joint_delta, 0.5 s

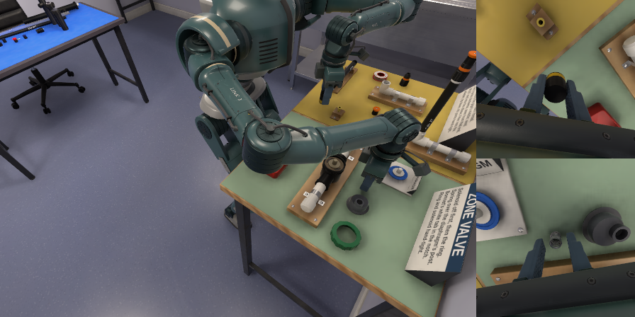R joints 83 27 -92 85 -96 84 -128, 509 -108 30, 1 0 -100, 10 -99 0, 34. L joints 89 25 -86 131 92 -93 142, 276 50 112, 0 0 -100, 59 -80 0, 29. Torso joints 381. Base. Camera 522 -623 638, -44 45 -77, 76 65 -6

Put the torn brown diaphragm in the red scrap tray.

R573571527634561565558495 L500500501500500499500471
